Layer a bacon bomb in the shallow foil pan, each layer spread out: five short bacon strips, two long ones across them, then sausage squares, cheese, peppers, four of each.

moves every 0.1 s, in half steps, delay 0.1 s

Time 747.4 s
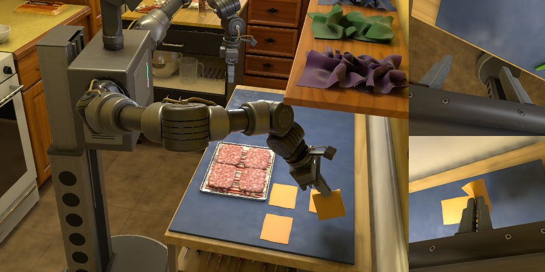C531 R584705514559580504481519404004e491636481 L527706706500600500499500400080e489626752

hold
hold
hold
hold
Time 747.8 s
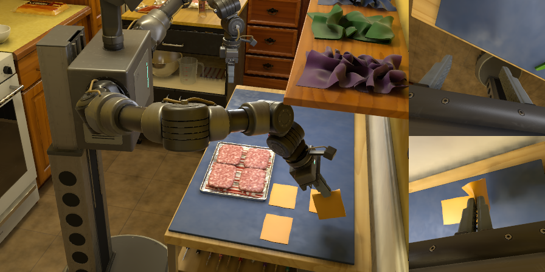C531 R584705514559580504481519404004e491636481 L527706706500600500499500400080e489626752

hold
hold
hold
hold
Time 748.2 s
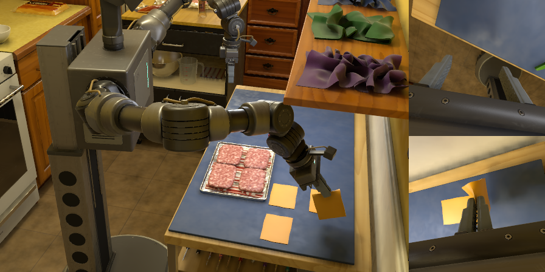C531 R584705514559580504481519404004e491636481 L527706706500600500499500400080e489626752

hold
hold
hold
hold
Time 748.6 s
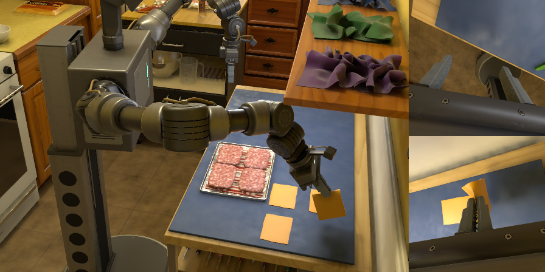C531 R584705514559580504481519404004e491636481 L527706706500600500499500400080e489626752

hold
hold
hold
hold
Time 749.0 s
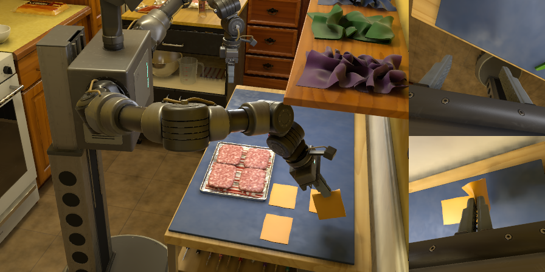C531 R584705514559580504481519404004e491636481 L527706706500600500499500400080e489626752

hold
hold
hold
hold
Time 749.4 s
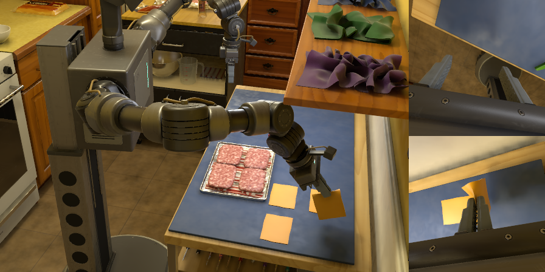C531 R584705514559580504481519404004e491636481 L527706706500600500499500400080e489626752

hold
R493498503
R483496510501500502500
R468494522500498504500
